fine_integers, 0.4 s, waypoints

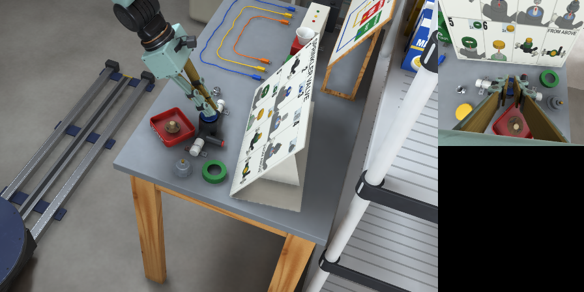R 802 438 105, 57 5 -82, 8 -100 0, 13. Camera 1111 -442 1083, -18 60 -78, 93 36 6
80213,43759,10485,-29704,-1217,-9356,1321

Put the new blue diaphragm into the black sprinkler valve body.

80153,43813,9023,-29683,-1224,-9392,759
